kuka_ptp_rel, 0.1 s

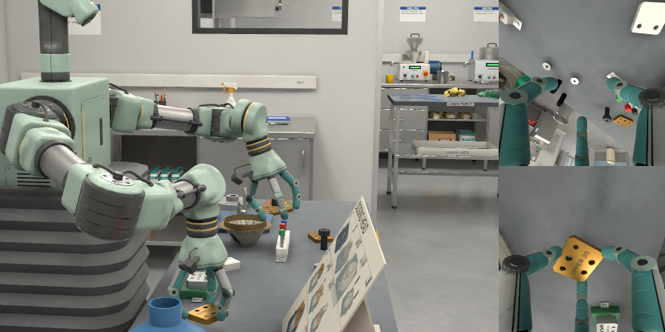R joints 73 53 -89 128 -140 103 79, 383 -232 55, 3 0 -100, -81 59 -2, 64, tips 0 -41 146, 34 21 146, -34 20 146. L joints 75 42 -72 119 104 -117 95, 505 177 150, 33 -2 -94, -90 28 -32, 80, tips 0 49 146, 41 -24 146, -42 -24 146. Torso joints 414. Base. Camera 598 -1618 600, -9 98 -19, 100 9 0

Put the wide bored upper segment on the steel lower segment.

R: PTP_REL {A1 1.20, A2 -2.59, A3 0.33, A4 0.49, A5 1.31, A6 1.15, A7 -0.92}
R: GRIP(49.3)
L: GRIP(80.1)
